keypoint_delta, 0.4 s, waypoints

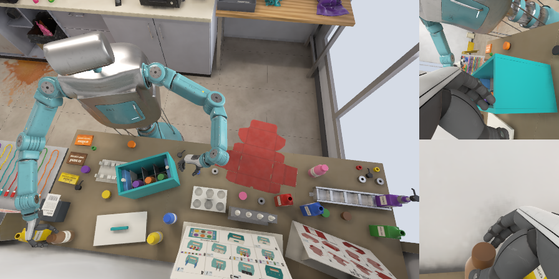R -797 1060 -89, 46 82 -35, -55 -5 -84, 48, tips 15 15 124, 22 78 125, 4 78 125. L -112 944 218, -30 85 -43, 88 6 -48, 43, tips 15 -18 125, 21 -76 126, 4 -75 125. Base. Camera 1205, -1 93 38, 100 1 0

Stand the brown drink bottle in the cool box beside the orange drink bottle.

R500500499495499492506500510t500505500i500495500m500496500 L500499500497500502505501498t500500500i500500500m500500500 B500500500
